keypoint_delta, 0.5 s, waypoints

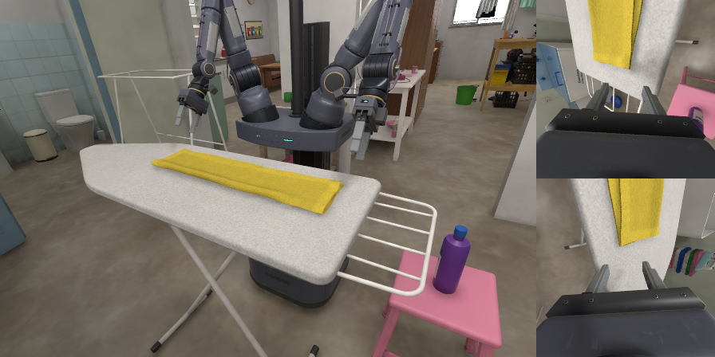R -323 270 988, -34 78 -52, -42 -62 -66, 60. L 205 270 642, -33 79 -52, 43 62 66, 60. Camera 1228, -3 46 89, 100 7 0

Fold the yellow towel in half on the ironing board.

R477456499524512539516537525 L512455478523511538515536524
